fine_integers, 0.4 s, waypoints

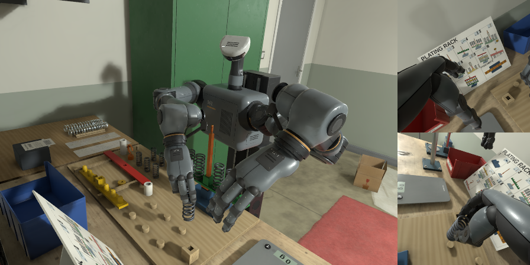R 529 331 1058, -18 11 -98, 56 83 -1, 28, tips 16 22 124, 25 67 125, 6 67 125, -13 40 60. L 561 530 1174, 0 -26 -97, -100 1 0, 96, tips 17 13 122, 29 -106 123, 6 -107 125, -18 -107 121. Camera 898 807 1486, -59 -72 -38, -79 61 6
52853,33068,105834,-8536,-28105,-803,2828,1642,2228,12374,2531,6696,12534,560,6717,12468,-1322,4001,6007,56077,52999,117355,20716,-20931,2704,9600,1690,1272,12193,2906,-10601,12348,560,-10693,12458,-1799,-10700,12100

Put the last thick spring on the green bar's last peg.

47398,37211,111575,-11568,-27005,-1301,1405,1844,4178,11925,2432,5506,12240,560,5840,12173,-1318,4000,5890,55996,53083,117339,20739,-20884,2652,9600,1690,1272,12193,2906,-10601,12348,560,-10693,12458,-1799,-10700,12100
